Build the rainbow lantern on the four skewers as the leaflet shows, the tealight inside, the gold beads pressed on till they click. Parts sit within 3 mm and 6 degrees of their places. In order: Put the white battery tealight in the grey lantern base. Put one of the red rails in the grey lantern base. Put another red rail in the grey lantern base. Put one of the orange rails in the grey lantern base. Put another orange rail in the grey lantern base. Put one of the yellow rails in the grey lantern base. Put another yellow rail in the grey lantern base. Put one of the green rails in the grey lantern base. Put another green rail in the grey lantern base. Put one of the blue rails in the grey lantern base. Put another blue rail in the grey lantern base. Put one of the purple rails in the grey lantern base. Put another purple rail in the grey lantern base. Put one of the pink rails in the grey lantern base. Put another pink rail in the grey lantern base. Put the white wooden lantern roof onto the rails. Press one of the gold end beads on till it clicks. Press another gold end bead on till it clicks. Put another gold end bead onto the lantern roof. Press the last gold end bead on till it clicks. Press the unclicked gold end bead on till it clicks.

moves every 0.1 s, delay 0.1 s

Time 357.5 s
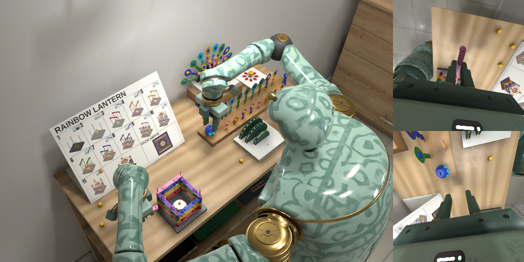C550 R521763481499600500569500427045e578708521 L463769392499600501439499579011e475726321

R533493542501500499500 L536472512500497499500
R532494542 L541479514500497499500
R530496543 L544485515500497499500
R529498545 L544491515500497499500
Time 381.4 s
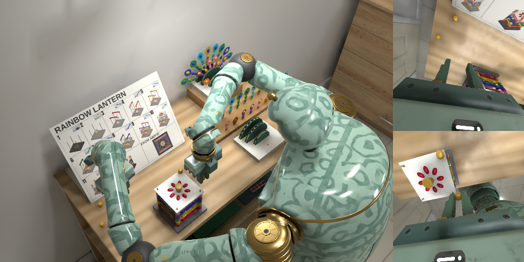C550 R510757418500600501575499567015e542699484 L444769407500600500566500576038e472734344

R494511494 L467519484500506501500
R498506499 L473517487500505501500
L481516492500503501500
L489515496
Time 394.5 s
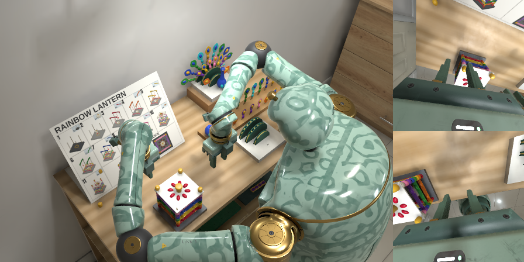C550 R525768443500600500575500567040e557705506 L462756416500600500567500574038e470721347

L454523503500489501500
L455524502500489501500
L455525502501489501500
L456525503501489502500
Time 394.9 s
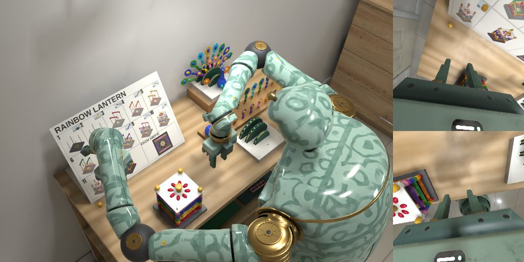C550 R525768443500600500575500567040e557705507 L442766417501600500553499585038e471728353

L461524502500490502500
L468522501500492501500
L478520501500495501500
L487517501500497502500
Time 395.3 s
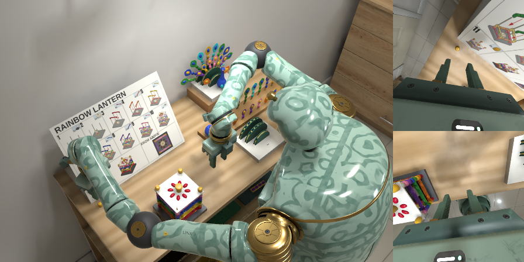C550 R525768443500600500575500567040e557705506 L426776418502600500542500591038e473732363

L494512501
L498506500
hold
hold
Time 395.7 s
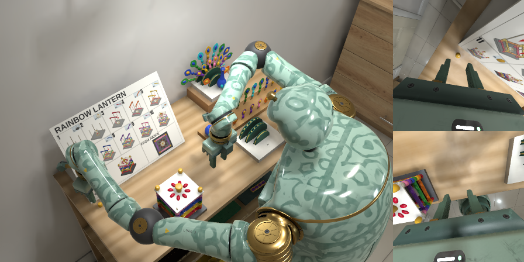C550 R525768443500600500575500567040e557705506 L424781418500600500540500592038e474733367

hold
L499518500500500500492
L497535499
L498535500
L499525500
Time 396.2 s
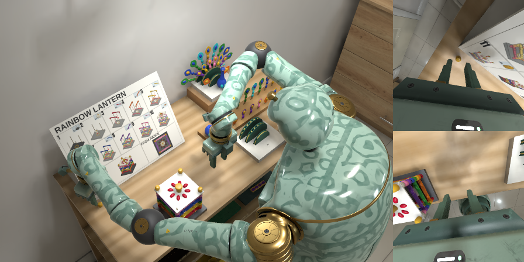C550 R525768443500600500575500567040e557705507 L423788418500600500540500592030e475736368

L500514500
L501506500
L501502500
hold
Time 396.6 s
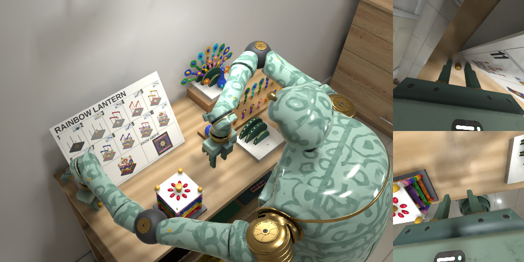C550 R525768443500600500575500567040e557705507 L423796418500600500540500592030e476739369

hold
L500499500500500500470
hold
hold
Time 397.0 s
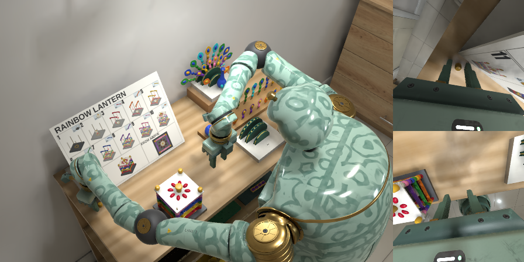C550 R525768443500600500575500567040e557705507 L423796418500600500540500592028e476739369

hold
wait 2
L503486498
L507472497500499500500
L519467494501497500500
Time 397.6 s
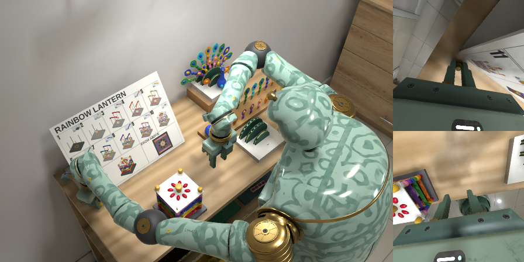C550 R525768443500600500575500567040e557705507 L423794418500600500540500592015e476739368

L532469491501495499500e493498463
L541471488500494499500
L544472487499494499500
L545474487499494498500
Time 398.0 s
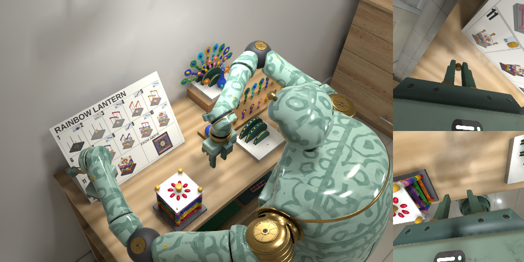C550 R525768443500600500575500567040e557705506 L435780414498600501534500594016e473738353

L545473486500493498500
L545473486500493498500
L545474486499494498500
L545475487499494498500
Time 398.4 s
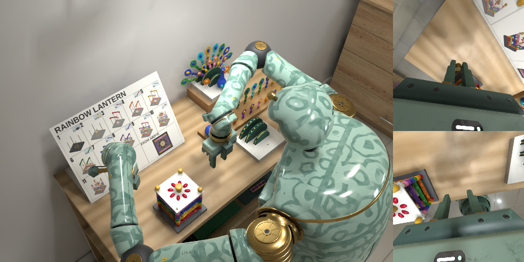C550 R525768443500600500575500567040e557705507 L454768409499600501525499597015e471731340

L546476487499493498500
L547479486500493499500
L547485485500493499500
L543491487499493499500
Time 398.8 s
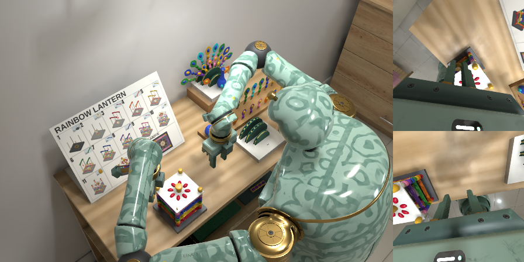C550 R525768443500600500575500567040e557705506 L474758403499600501515499599015e471720332

L537497489499494499500
L528505492500496499500
L518511495500498499500
L509509497500499499500
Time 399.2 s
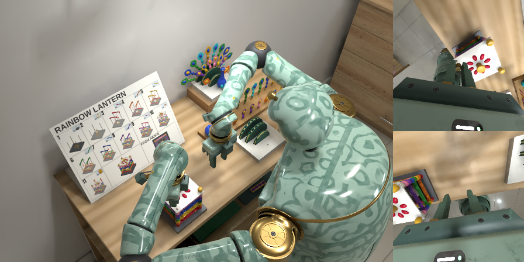C550 R525768443500600500575500567040e557705506 L489757398499600500507500600015e472716329

L503505499
L501502500
hold
hold
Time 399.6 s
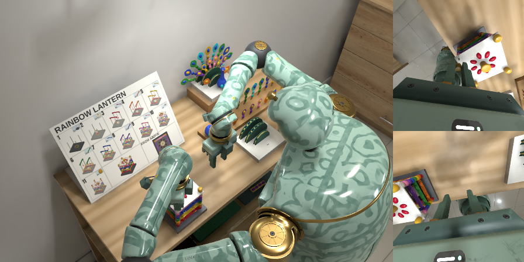C550 R525768443500600500575500567040e557705506 L492760398500600500506500600015e472718329

hold
L497502500
L494505501
L496505500
L499504500
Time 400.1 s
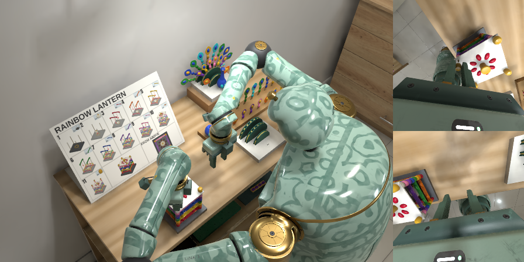C550 R525768443500600500575500567040e557705506 L490762398500600500506500600015e472719329

L500507500
L501512500
L501509500
hold
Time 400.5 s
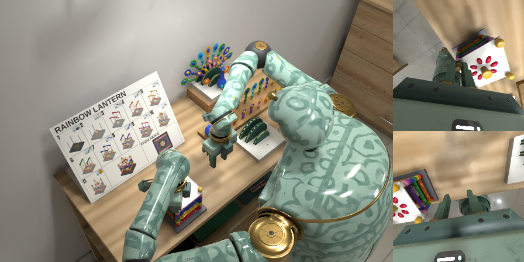C550 R525768443500600500575500567040e557705506 L490765398500600500506500600015e472722328

L501502500
hold
L501502500500500500510
L501502500500500500509
hold
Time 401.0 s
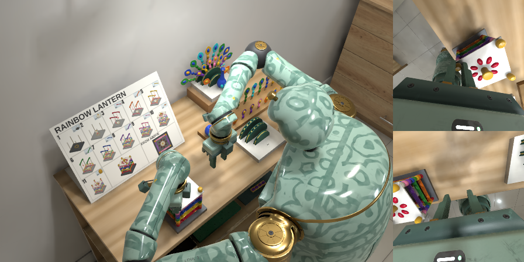C550 R525768443500600500575500567040e557705506 L490766398500600500506500600023e472722328

hold
L501497500
L501488500
L502481499
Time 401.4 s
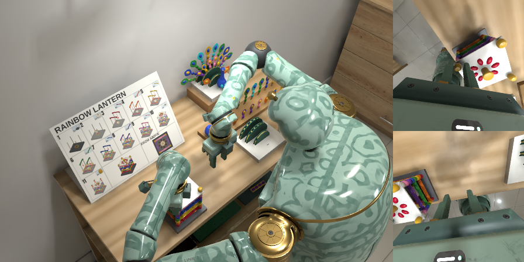C550 R525768443500600500575500567040e557705506 L490766398500600500506500600024e472722328

L502486499
L501495500
hold
hold
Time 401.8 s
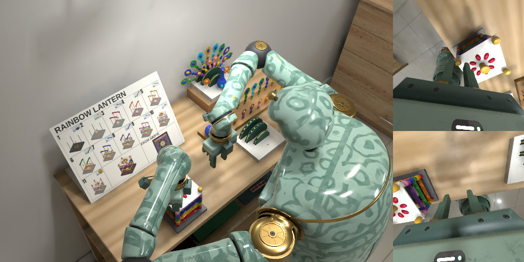C550 R525768443500600500575500567040e557705506 L490760398500600500506500600024e472718329

L501499499500500500476
hold
hold
L500500500
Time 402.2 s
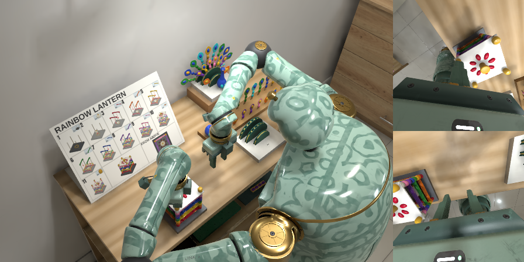C550 R525768443500600500575500567040e557705506 L490760398500600500506500600000e472718329

hold
L501503500
L501506500
L500507500e500509501
L500507500
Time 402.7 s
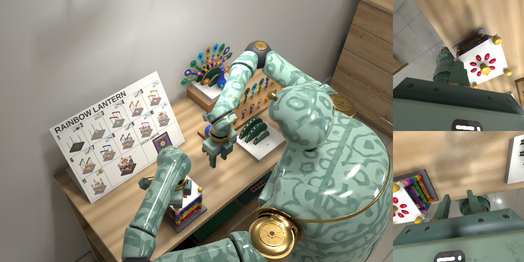C550 R525768443500600500575500567040e557705506 L490762398500600500506500600000e472719329

L500510500
L500512500
hold
hold
